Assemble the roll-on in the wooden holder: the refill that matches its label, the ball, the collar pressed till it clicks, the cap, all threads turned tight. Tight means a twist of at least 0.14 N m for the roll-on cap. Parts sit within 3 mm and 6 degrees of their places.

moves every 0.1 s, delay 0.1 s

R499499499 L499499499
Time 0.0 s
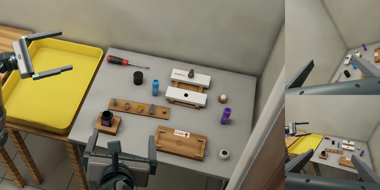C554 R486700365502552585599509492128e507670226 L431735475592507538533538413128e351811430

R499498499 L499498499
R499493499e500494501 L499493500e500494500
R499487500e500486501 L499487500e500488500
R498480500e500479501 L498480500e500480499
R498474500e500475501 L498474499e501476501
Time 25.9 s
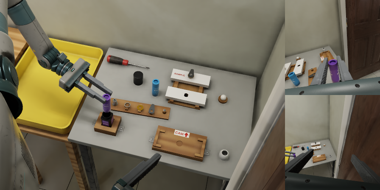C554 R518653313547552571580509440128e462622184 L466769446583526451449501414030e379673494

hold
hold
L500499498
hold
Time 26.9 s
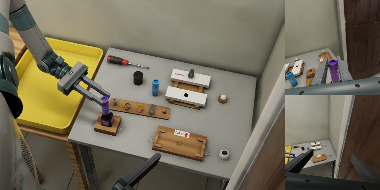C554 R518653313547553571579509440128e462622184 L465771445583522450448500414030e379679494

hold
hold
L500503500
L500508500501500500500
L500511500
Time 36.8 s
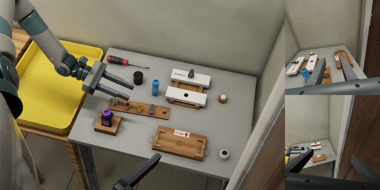C554 R518653313547553571579509440128e462622184 L491775458592527472472497404046e382688494

L555499511502487507500
L552501511501488507500
L550503510501489506500e528524499
L550505511501489506500
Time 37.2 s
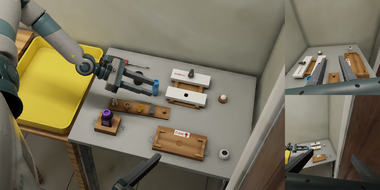C554 R518653313547553571579509440128e462622184 L513775463593536489489498401043e390698493

L551506511501488507500
L553509512501487508500
L556512512501487508500
L559515513501486509500
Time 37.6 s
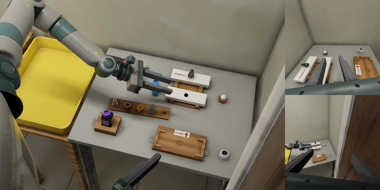C554 R518653313547553571579509440128e462622184 L529777466591542500501498400043e400703493

L560517513500486509500
L559520513499486509500
L557523512499486508500
L555526512499485508500
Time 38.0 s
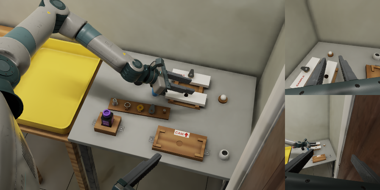C554 R519653313547553571579509440128e462622184 L552784471584552515518498402043e427711488

L554528512499485508497
L551532511498486508500
L548534511498486508500
L539532508498488506500
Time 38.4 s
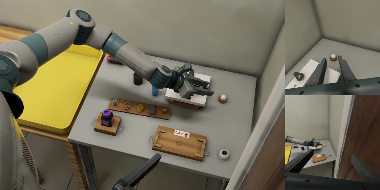C554 R519653313547553571579509440128e462622184 L571794476576560527534499406040e449717477

L529525506499490505500
L515517504
hold
hold
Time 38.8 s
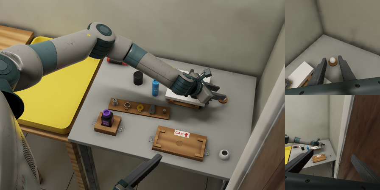C554 R519653313547553571579509440128e461622184 L581802477569564533543500410040e460720470

hold
hold
hold
hold
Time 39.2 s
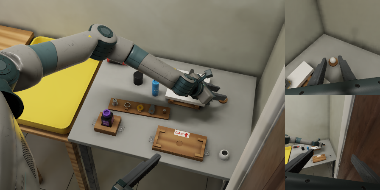C554 R518653313547552571579509440128e461622184 L581803478569564534544500410040e460720469

hold
L499499501
hold
hold
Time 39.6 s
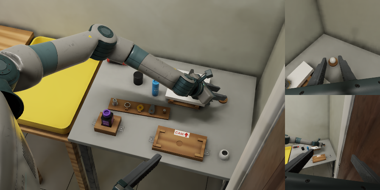C554 R519653313547552571579509440128e461622184 L581803478569564534544500410040e460720469

hold
L504506502
L509513504
L513519506
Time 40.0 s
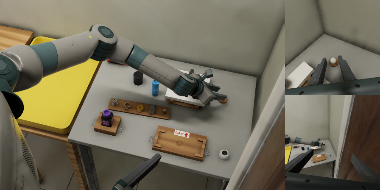C554 R518653313547552571579509440128e461622184 L583805479569564534544500410040e462721467

L513519507
L511516506
L507511505
L504506503
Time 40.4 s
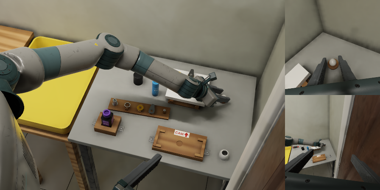C554 R519653313547553571579509440128e461622184 L587811481569564534544500410040e467724461

hold
hold
L498499500500499500482
hold
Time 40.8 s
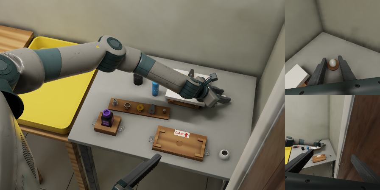C554 R518653313547552571579509440128e461622184 L588812481569564534544500410040e468725460

hold
L499498500
hold
hold
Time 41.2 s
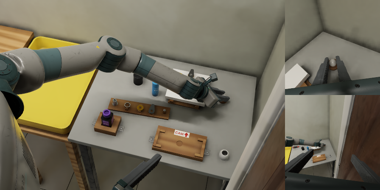C554 R519653313547552571579509440128e461622184 L588812481569564534545500411024e468725460

hold
L499499500500500500497
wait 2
L495487499500502500500
L489475497500503500500
L476463494500505500500
L462459489499506500500
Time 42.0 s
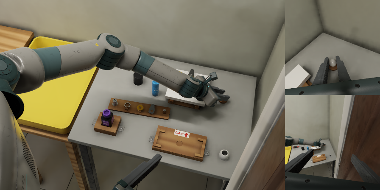C554 R519653313547552571579509440128e461622184 L587808481569564534543500410024e466723463

L450460486500507500500
L442464484500507500500
L439471483500507500500
L437475483499507500500
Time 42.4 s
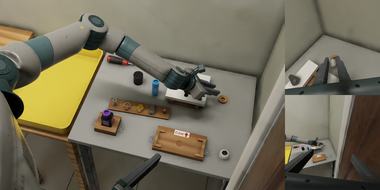C554 R518653313547552571580509440128e461623184 L572795477571564529537501407024e450714478

L436478482499507500500
L435480482499508500500e448477524
L434483481500508500500
L433485481500508500500
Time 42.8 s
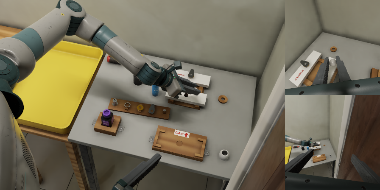C554 R518653313547552571580509440128e462622184 L548786470574564522528500404024e427705490

L433487481500507500500
L433488481499507500500
L433490481499507500500
L432492481500507500500
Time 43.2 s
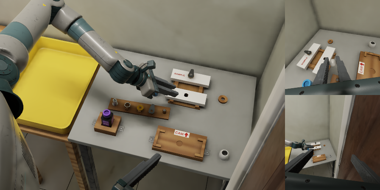C554 R518653313547552571580509440128e462622184 L528782464575564516521500402024e413700493

L432493481500507500500
L432494481500508500500
L433496481500508500500
L433498480500508500500
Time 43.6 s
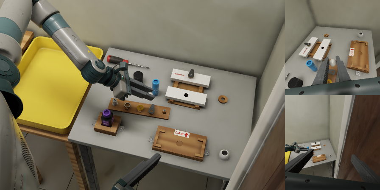C554 R518653313547552571580509440128e462622184 L505780458576564510513500401024e396693495

L433502480499507500500
L433505481499507500500
L437510482499507500500
L443515483500507501500
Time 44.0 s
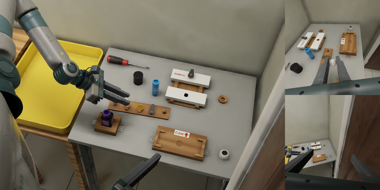C554 R518653313547552571580509440128e462622184 L479781451577564502503500400024e380682494

L460518488
L476519493500503500500
L490517497
L496515498500501500500
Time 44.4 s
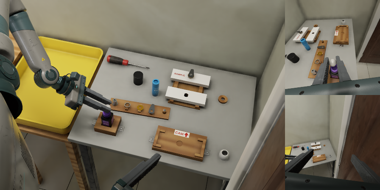C554 R518653313547552571579509440128e462622184 L466787447577564498498500400024e379682494

L499509499
hold
hold
hold
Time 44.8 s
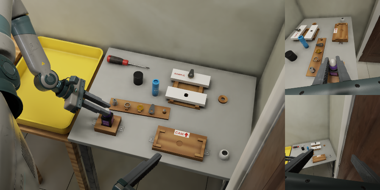C554 R518653313547553571579509440128e462622184 L466790447577564498497500400024e380684494

hold
L499499500500500500518
hold
hold
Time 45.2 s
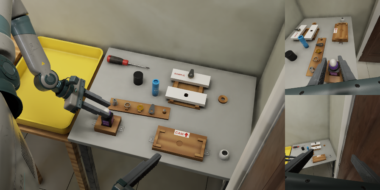C554 R518653313547552571579509440128e462622184 L466790447577564498497500400042e380684494

L499499499
L498498499
L492490499
L485481500
L480475500
L481476500
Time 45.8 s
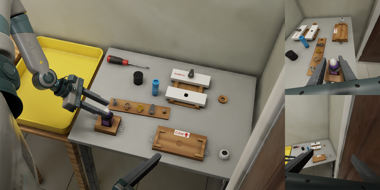C554 R519653313547553571579509440128e462622184 L464788447576564498497500400042e378681494

L487483499
L493491499
hold
hold
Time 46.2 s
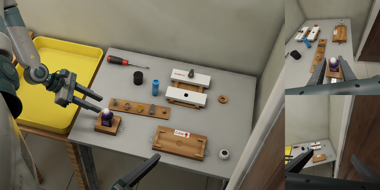C554 R518653313547552571579509440128e462622184 L459781447577564498497500400042e374673493

hold
L510497496
L522495492500501499503
L540493487
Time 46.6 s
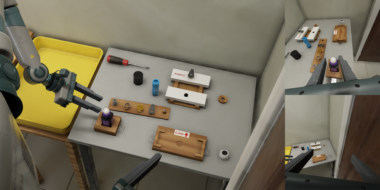C554 R518653313547553571579509440128e462622184 L460781446577564498497500400042e375675493

L551492484500501499500
L559493481500501499500
L561495480500502499503
L562497480500502498500e541539502
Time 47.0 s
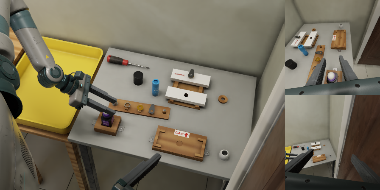C554 R519653313547553571579509440128e462622184 L478779441577564497496500400048e384686494

L562499480e547537501
L562501480500502498500
L562504480500502499503
L561507480
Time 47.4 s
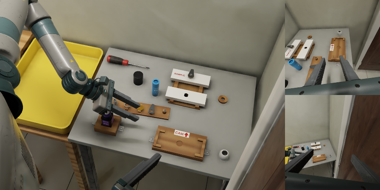C554 R518653313547553571579509440128e462622184 L497779436578562495494499400048e396695495

L561508480500501499500
L561510480500501498500
L560512481500502498504
L560515481
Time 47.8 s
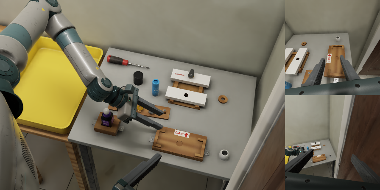C554 R519653313547553571579509440128e462622184 L521783428579561493492499400055e419709490

L559517481500502499500
L559519481
L557521482500501498503
L557523482500501498500
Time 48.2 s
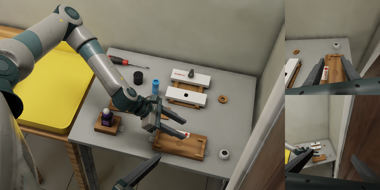C554 R519653313547553571579509440128e462622184 L540788423579560491490499401055e432715485

L555525482500502498500
L554527483
L550528484
L541525487500501499500
